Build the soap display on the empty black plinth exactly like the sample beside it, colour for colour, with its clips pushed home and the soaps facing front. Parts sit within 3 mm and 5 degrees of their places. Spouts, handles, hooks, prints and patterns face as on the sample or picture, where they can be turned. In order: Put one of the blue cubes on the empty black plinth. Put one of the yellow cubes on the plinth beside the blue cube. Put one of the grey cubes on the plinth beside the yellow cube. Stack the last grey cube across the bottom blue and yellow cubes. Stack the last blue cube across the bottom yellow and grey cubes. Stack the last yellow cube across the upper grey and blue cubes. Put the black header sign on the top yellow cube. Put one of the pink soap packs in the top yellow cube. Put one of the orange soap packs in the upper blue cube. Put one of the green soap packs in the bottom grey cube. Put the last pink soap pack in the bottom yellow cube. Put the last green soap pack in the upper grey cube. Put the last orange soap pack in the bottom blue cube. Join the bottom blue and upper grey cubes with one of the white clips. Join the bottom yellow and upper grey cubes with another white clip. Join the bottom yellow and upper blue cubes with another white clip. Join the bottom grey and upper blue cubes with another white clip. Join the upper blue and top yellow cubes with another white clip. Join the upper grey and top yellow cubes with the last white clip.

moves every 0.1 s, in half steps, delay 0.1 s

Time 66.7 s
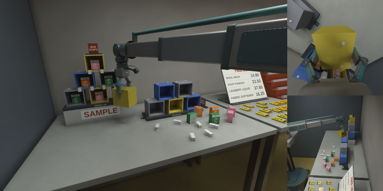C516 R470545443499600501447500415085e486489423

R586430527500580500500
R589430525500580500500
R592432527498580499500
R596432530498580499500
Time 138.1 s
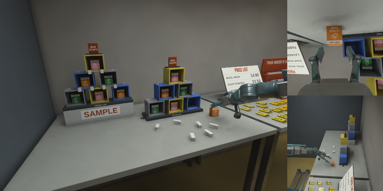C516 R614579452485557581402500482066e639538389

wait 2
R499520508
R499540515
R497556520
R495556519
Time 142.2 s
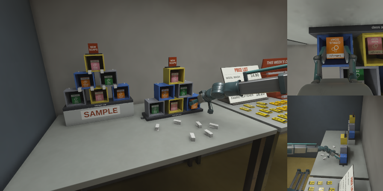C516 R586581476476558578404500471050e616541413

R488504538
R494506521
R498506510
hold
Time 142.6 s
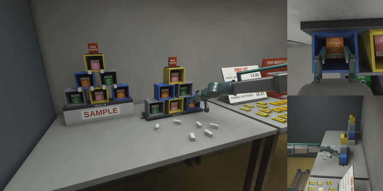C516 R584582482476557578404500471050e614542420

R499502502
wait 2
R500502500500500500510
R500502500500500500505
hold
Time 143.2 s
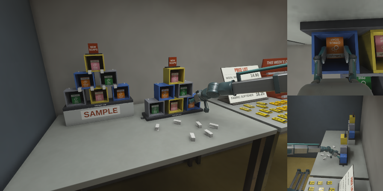C516 R584582482476557578404500471050e613543420

hold
hold
hold
hold
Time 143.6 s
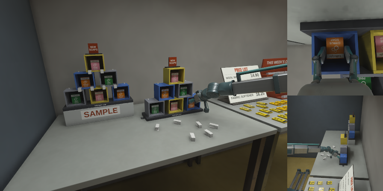C516 R584582482476557578404500471055e613543420

hold
R507498477
R516496448
R527496414500498500500
R533496391498496499500
R536502379493486497500
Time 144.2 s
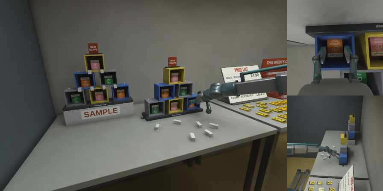C516 R585582476476557578404500471055e616542414

R535506374487474495500
R533508380484464492500
R529510385480460490500
R527510390480458490500
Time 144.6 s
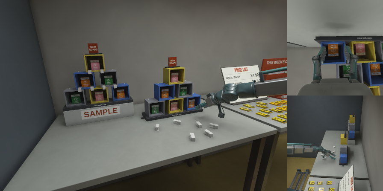C516 R591583455469562572409500460055e626540398

R526510394481458488478
R527508395482456487500
R527506395483456487500
R528504393485456488500
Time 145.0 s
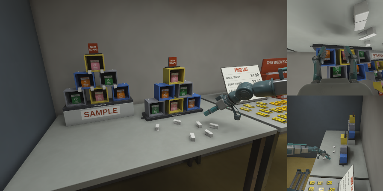C516 R596584437458572556421501439051e636536389

R528502393487458489500
R524510411493464491500
R517518434496472494500
R509518461
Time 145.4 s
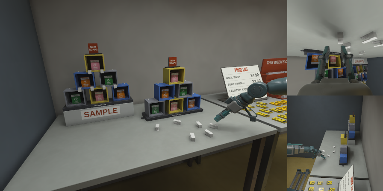C516 R600585420451578540437500422033e645533381

R505512482498492499500
hold
hold
R500500500
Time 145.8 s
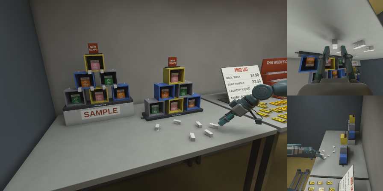C516 R601587415450579535443500418033e647534378

hold
R497508501
R492522505
R486536508500502500500
R486542509
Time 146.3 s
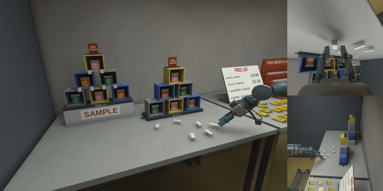C516 R601588415449579535443500418033e646535379

R488536508
R492522505
hold
hold
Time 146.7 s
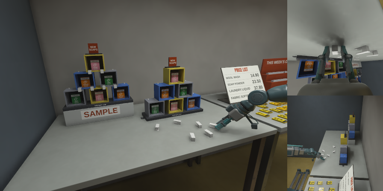C516 R599594417450579535442500418033e644540380

R500502500500500500476
hold
hold
hold
hold
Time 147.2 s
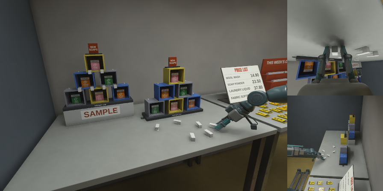C516 R599595417450579535442500418028e644541380

hold
hold
hold
hold
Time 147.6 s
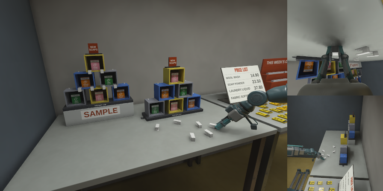C516 R599595417450579535442500418017e644541380

hold
R499474504
R495450513
R481436544500508500500
R466438577500518500500
R458444599500530500500
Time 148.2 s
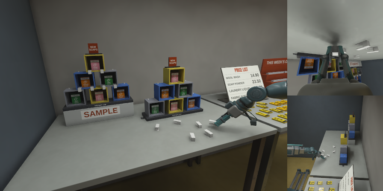C516 R598589419450579536442500419017e643536382

R457448601500538500500
R459450596502544501500
R462452588502546501500
R463454584502548501500
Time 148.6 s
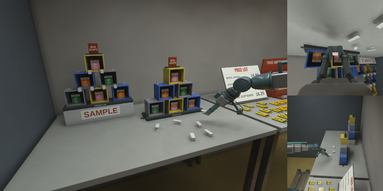C516 R591580435458579544427500431017e632529393

R465456581502548501500
R465454579502548501500
R466456577500546500500
R469462574500538500500
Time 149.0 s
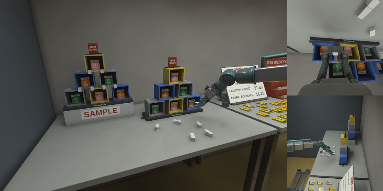C516 R585572449471579554411500453017e619523401

R475474565500526500500
R485486546
R493494525500506500500
hold
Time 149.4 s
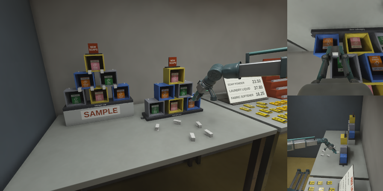C516 R581567460481579558405500470017e609519410

R499500502
hold
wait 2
R498500510
R494500521
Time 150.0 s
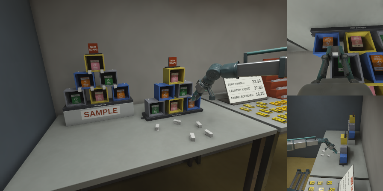C516 R580567461482579558404500471017e609519411

R492500531
R490500531
R494500521
R496502511502500501500
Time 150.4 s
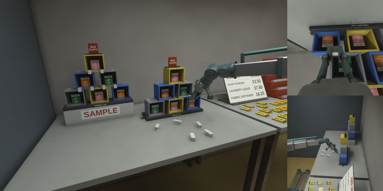C516 R580567465482579558404500471017e608519415

hold
hold
hold
R495500513
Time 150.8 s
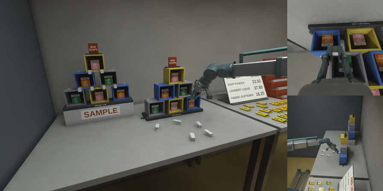C516 R579567466482579559404500471017e607519416

R491500524
R491500529
R493500523
R496500511
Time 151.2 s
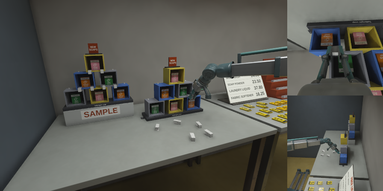C516 R578567469482579559404500471017e606519418

R499500502
R501500498
hold
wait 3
R499500497
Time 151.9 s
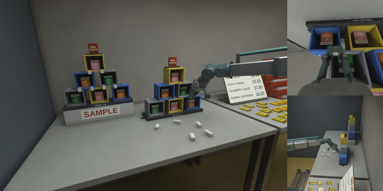C516 R578567470482579559404500471017e606519419

hold
hold
R501500498500498500510
hold
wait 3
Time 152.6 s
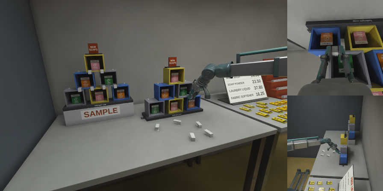C516 R578567470482579559405500470027e606519419

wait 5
R499500502
hold
hold
hold
hold
R506492474
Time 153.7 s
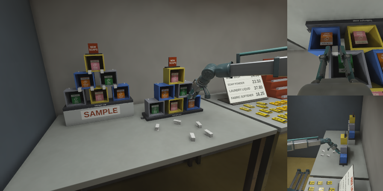C516 R578567470481579559405500470027e606519419

R512488447500502500500
R508502411500504500500
R503522387500508500500
R494542376500514500500
